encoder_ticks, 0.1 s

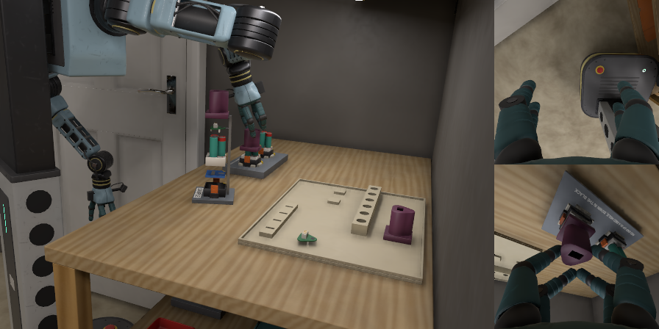R joints 74 61 -91 125 55 -84 6, 444 -237 985, 31 -17 -94, 47 88 0, 36, tips 19 -26 131, 19 27 131, -19 7 126, -19 -7 126. L joints -9 38 -56 78 -161 43 -41, 182 249 588, 0 0 -100, 0 -100 0, 112, tips 19 66 131, 19 -66 131, -19 -66 131, -19 66 131. Torso joints 792. Base. Camera -372 -1151 1224, 63 73 -27, 77 -64 5
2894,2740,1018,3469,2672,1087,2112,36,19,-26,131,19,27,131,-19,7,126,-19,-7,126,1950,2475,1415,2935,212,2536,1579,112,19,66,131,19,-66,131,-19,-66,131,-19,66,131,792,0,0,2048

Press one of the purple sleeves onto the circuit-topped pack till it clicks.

2886,2739,1013,3464,2662,1096,2114,21,19,-11,127,19,2,123,-19,4,125,-19,-5,126,1950,2475,1415,2936,212,2536,1579,112,19,66,131,19,-66,131,-19,-66,131,-19,66,131,792,0,0,2048
